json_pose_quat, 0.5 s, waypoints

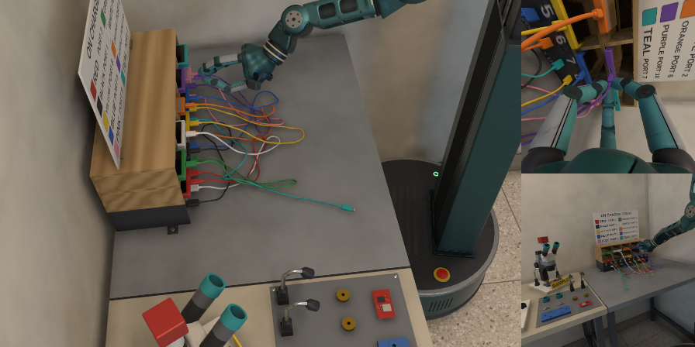R 566 96 155, 97 14 -21, 25 -61 75, 1, tips 0 -9 153, 13 8 154, -2 1 149. Base. Camera 245 1081 1058, 13 -61 -78, -99 -14 -6
{"arm": {"position": [0.566, 0.096, 0.155], "rotation": [0.223, 0.681, 0.379, 0.585], "gripper": 0.001, "thumb": [0.000, -0.009, 0.153], "index": [0.013, 0.008, 0.154], "middle": [-0.002, 0.001, 0.149]}, "base": [0.000, 0.000, 0.000]}

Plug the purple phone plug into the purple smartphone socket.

{"arm": {"position": [0.570, 0.096, 0.150], "rotation": [0.231, 0.678, 0.382, 0.584], "thumb": [0.000, -0.008, 0.152], "index": [0.011, 0.007, 0.154], "middle": [0.000, -0.001, 0.148]}, "base": [0.000, 0.000, -0.001]}
